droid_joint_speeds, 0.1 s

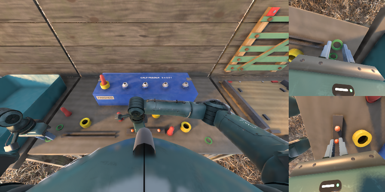R joints 57 11 -85 103 58 -95 164, 329 32 43, 0 0 -100, 96 26 0, 15. L joints 52 96 -87 107 83 -56 13, 286 504 36, 0 0 -100, -1 100 0, 36. Torso joints 429. Base. Head 0 48. Camera 108 0 555, 67 0 -74, 0 -100 0

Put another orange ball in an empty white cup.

[0.16, 0.24, 0.23, 0.16, 0.23, -0.15, -0.16, 0.90, 0.17, -0.28, 0.33, 0.34, -0.15, -0.56, 0.60, 0.76, -0.001, 0.000, 0.000, 0.00, 0.00, 0.00]
